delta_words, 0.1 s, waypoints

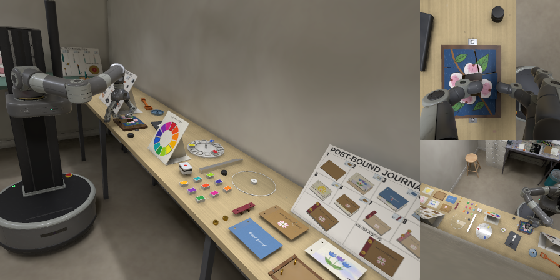R -473 574 1526, 20 93 -30, -83 -1 -56, 25, tips 0 -26 158, 30 95 176, 0 23 160, -30 95 177. Base. Camera 625, 5 40 92, 99 -12 0

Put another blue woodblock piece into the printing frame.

R right 1 down 10 away 1 tipaway 0 close 15t500512494i500500500m500482491r500500500 B499500500
